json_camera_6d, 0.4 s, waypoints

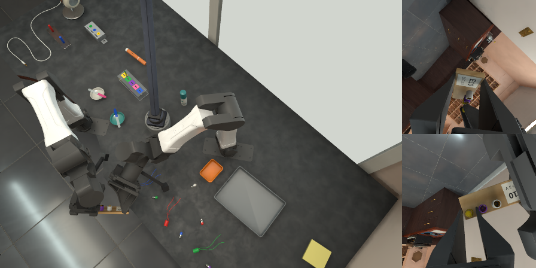R -332 211 891, -14 79 60, 99 9 12, 23. L -245 239 932, -51 86 -1, 26 14 -95, 43. Camera 1896, 0 -36 -93
{"right": {"position": [-0.332, 0.211, 0.891], "rotation": [-0.037, -0.609, 0.792, 0.989, 0.089, 0.115], "gripper": 0.023}, "left": {"position": [-0.245, 0.239, 0.932], "rotation": [0.817, 0.493, 0.300, 0.264, 0.143, -0.954], "gripper": 0.043}}

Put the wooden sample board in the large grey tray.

{"right": {"position": [-0.332, 0.209, 0.892], "rotation": [-0.170, -0.618, 0.768, 0.961, 0.069, 0.269], "gripper": 0.007}, "left": {"position": [-0.245, 0.239, 0.932], "rotation": [0.818, 0.492, 0.299, 0.262, 0.144, -0.954], "gripper": 0.038}}
